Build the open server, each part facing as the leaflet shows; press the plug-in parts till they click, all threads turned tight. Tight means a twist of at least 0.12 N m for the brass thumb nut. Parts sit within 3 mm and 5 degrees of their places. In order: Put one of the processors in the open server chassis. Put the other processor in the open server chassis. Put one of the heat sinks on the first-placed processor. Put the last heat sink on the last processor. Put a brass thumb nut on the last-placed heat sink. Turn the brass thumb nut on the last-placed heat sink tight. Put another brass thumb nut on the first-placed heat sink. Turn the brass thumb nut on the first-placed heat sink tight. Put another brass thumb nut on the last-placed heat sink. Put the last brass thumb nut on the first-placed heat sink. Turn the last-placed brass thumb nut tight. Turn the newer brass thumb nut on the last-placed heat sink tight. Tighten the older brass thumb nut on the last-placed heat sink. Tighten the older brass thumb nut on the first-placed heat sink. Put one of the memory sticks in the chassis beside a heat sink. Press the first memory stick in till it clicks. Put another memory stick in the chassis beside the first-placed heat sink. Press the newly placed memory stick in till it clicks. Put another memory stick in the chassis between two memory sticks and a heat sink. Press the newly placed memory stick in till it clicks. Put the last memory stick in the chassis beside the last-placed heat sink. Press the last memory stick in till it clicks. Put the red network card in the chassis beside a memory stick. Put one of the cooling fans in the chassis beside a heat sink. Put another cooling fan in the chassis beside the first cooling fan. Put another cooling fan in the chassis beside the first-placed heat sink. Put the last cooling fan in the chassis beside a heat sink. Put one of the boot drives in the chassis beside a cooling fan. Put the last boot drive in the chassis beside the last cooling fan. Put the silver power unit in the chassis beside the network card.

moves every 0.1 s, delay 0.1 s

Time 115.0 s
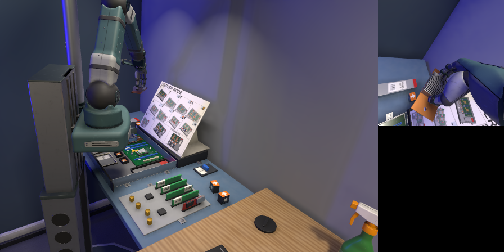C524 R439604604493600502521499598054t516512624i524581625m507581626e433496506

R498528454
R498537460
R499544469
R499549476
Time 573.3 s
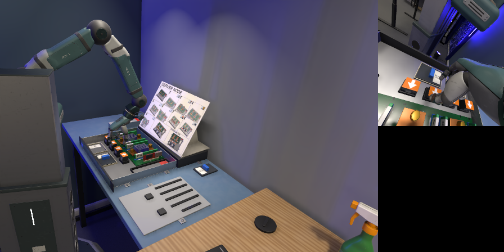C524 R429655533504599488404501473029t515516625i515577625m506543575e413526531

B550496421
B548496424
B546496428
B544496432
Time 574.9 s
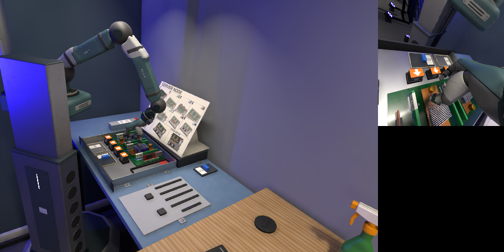C524 R444654536498599488403501523029t515516625i515577625m506543575e428525542

R503454500497503498500
R505448499495506498500
R512451498491512495500
R518459498488518492500
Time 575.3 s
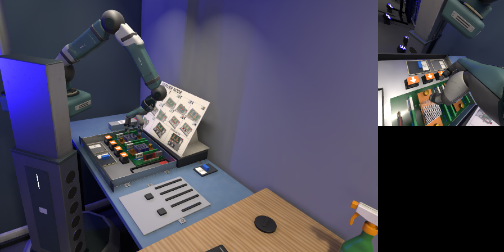C524 R447632535501598480406508532029t515516625i515577625m506543575e417512543

R522475498486522490500
R523490498486524490500
R524498497487525490500
R524501497488525489500
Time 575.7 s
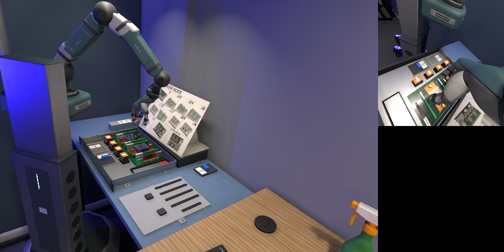C524 R457625533504591459424529558029t515516625i515577625m506543575e414509544

R523501497489526489500
R523500496490527489500
R524500496492527489500
R524501496493527489500
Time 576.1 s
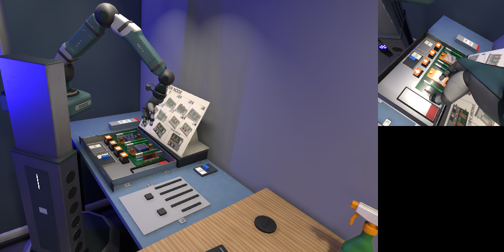C524 R465625531499584446453547575029t515516625i515577625m506543575e416511543

R523501495494527489500
R523500495495528489500
R523500495496528489500
R523500495497528489500
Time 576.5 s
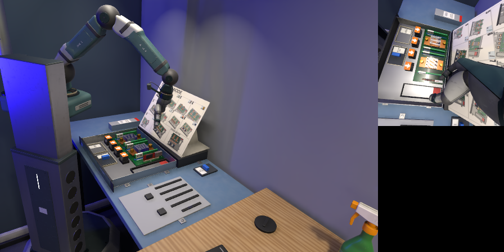C524 R475625529488580441494559580029t515516625i515577625m506543575e417512542

R523500495498528489500
R524500494499528489500
R523500494500528489500
R523499494501528488500
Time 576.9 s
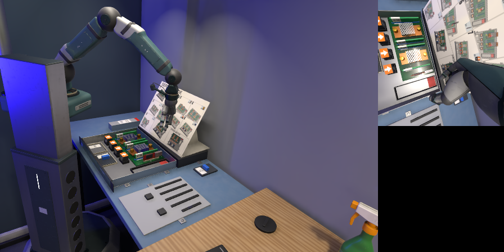C524 R486625526475581447541559570029t515516625i515577625m506543575e419514540

R522499494502528488500
R522499494503528489500
R522499494504528489500
R522499494504528488500
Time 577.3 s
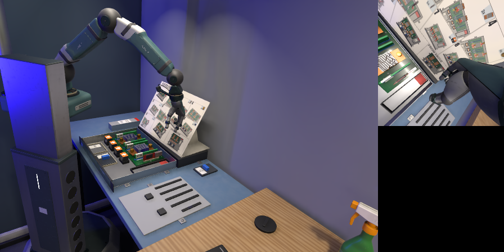C524 R494625524469586459571549550029t515516625i515577625m506543575e420515538

R522499493505528488500
R521499493506527488500
R521499493507527488500
R520499493508526488500
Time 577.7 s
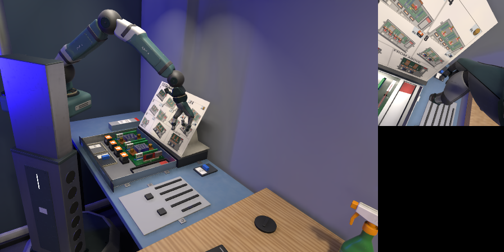C524 R504625521472594479593532518029t515516625i515577625m506543575e421516536

R520500493509526487500
R520500493510526487500
R520500493511525487500
R520499493512524486500
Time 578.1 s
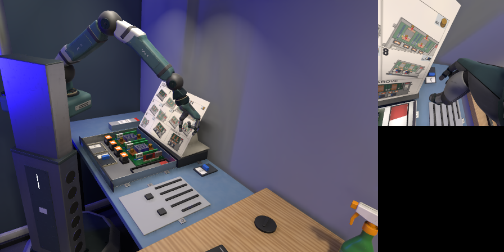C524 R514625519489599503597512479029t515516625i515577625m506543575e421517534

R520500493513524486500
R520500493514523486500
R520502493514523486500
R519504493515522485500
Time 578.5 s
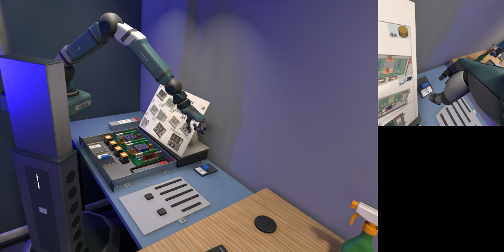C524 R523625517510597520587501451029t515516625i515577625m506543575e423520532

R519513493516521485500
R519525493516520485500
R516540494515516487500
R513550496512512490500
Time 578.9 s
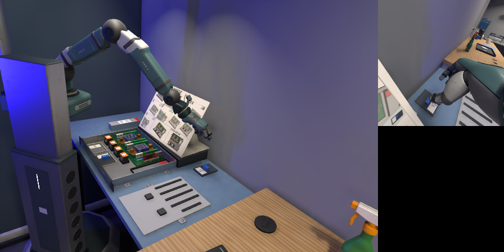C524 R532632514539586534568498427029t515516625i515577625m506543575e430530530

R508556497508508493500
R504556498505505495500
R502550498
R501540499501501499500
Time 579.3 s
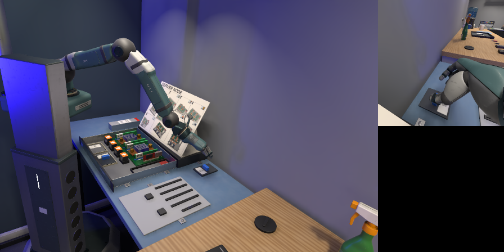C524 R536655513551578537560500420029t515516625i515577625m506543575e438548527

R500523499
hold
hold
hold
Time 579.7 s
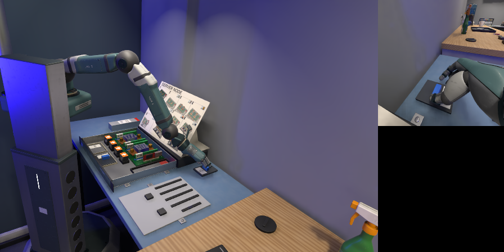C524 R536663513551577538559500419029t515516625i515577625m506543575e440553527

R499500500
hold
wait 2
R501503501
R501506501500500499500
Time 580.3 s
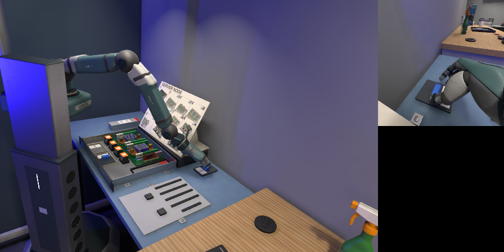C524 R536663513551577538559500419029t515516625i515577625m506543575e440554527

R501506501
R501504500
R500506500
R499510500
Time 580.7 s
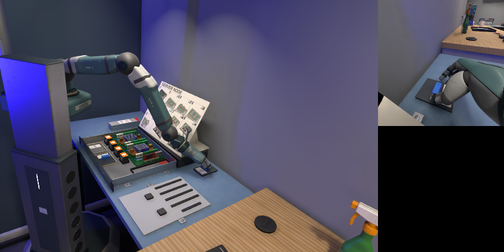C524 R536666513552577538559500419029t515516625i515577625m506543575e440556527

R500508500
R500503500
hold
hold
Rt500507500i500495500
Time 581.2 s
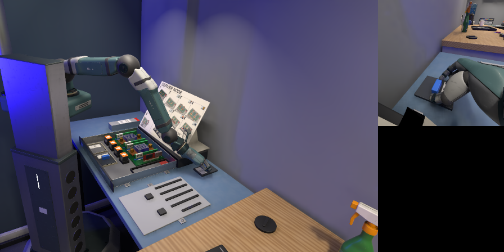C524 R536668513552577538559500419029t515516625i515577625m506543575e441558527

hold
Ri500495500
Rt499505500i500496500
Rt499505500i500496500
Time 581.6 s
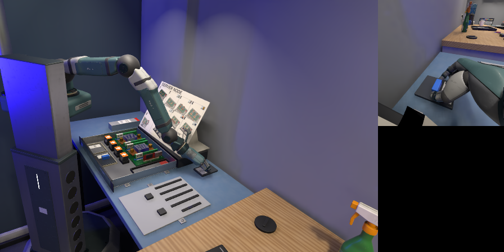C524 R536668513552577538559500419020t516523625i515572625m506543575e441558527

Rt499501500i500499500
Rt500509497i501490498m500500498
Rt501519494i503480495m500500497
Rt502522493i503478493m500500497
R500497500t501514497i502486497m500500497
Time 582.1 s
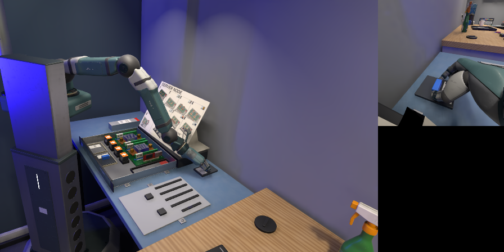C524 R536668513552577538559500419017t516525624i516570625m507543572e441558527

R500492500t501510498i501489498m500500497
R500480500m500500497
R500466500m500500497
R499453501500499501500t501512497i501488497m500500497
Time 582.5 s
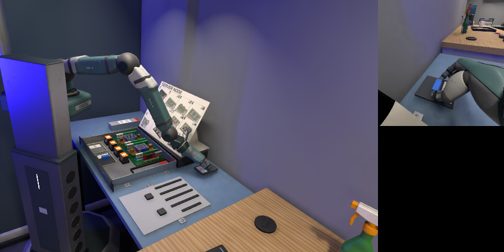C524 R536660513552577538559500419017t515525624i515571625m507543568e439551527

R498446501499499502500t501514496i502485496m500500497
R497443502498498502500t501517495i502482495m500500497
R497443502497497503500t502520494i503481494
R496443503496496504500t502522493i503478493m500501498
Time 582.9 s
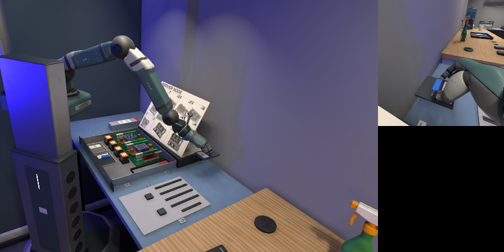C524 R535640514549579537561499421017t515525624i515570625m507543565e432532529

R494443504496495505500t503525492i504476492
R492443505495494507500m500501499
R490443506493491509500
R487445508491488511500
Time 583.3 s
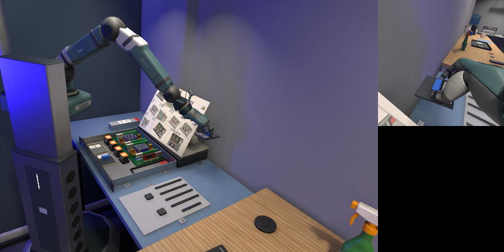C524 R531613515537586534569500427017t516525624i516570625m507545563e421517532

R485447509489485513500
R482453510488482515500
R479461512488479517500
R479471513488478517500
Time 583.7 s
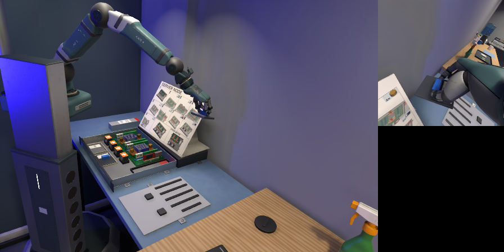C524 R522593519509596525584506446017t516525624i516570625m507545563e411508536

R479480513489476517500
R479488513490475517500
R479493513491475517500
R478498513492475516500
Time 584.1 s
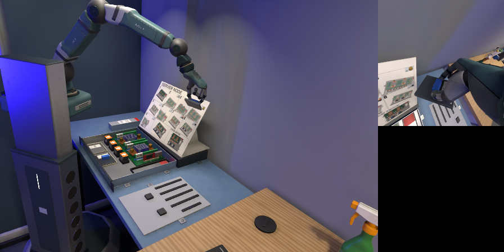C524 R513587523482598511594520473017t516525624i516570625m507545563e410507538

R478501513493474516500
R478502513494473516500
R478502513496473515500
R477502513497473515500
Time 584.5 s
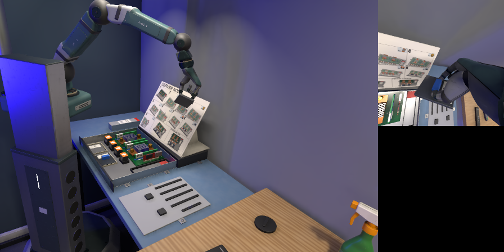C524 R502586528460591491591541507017t516525624i516570625m507545563e412508540

R477501512498473515500
R477501512499473514500
R477502512500473514500
R476502512501473514500t504524492i502476492
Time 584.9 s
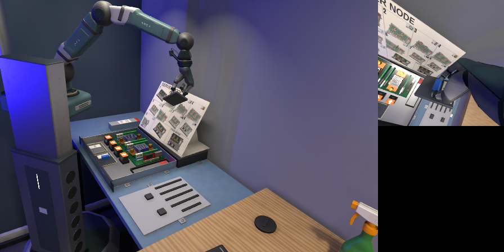C524 R492586533450581470571558539017t516525624i516570625m507545563e413509542

R476502512502473514500
R476502511503473514500
R476501511504473514500
R476501511505474514500
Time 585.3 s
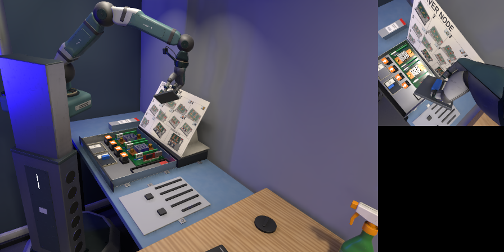C524 R482587537450573452537567564017t518525624i515570625m507545563e414509545

R475500510506474514500
R475500510507474514500
R476500510508474514500t500524493
R476501510509475515500
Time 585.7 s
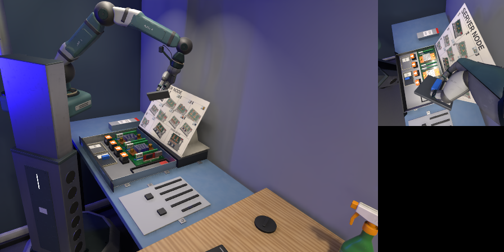C524 R470587542459569440490562578017t518525624i514570625m507545563e413508548

R475502509509475515500
R475506509510476515500
R475510508511477515500
R476518508512477516500
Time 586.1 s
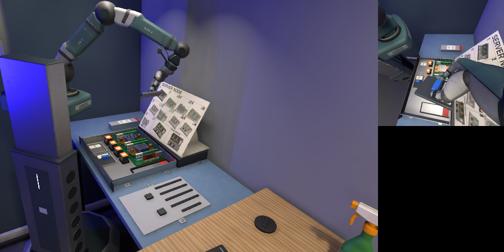C524 R461589546466570437454546576017t517525624i514570625m507545563e413508551

R476527508513478516500
R478539508512480515500
R480547507511483513500
R484552505510486511500
